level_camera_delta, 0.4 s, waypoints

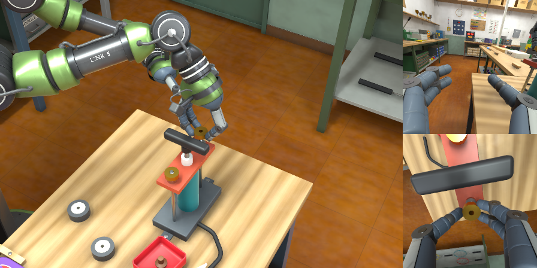R 2 796 792, 1 100 0, -81 1 58, 20, tips 0 -18 144, 12 19 146, -12 19 146. L 9 853 1013, 85 0 -52, -52 -1 -85, 60, tips 0 39 146, 12 -38 146, -12 -38 147. Base. Camera 1003, 0 71 70, 100 0 0

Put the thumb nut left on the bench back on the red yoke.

R499507500500500500485t500513496i500488495m500489496 L500500500500500500501t500500500i500500500m500500500 B500500500
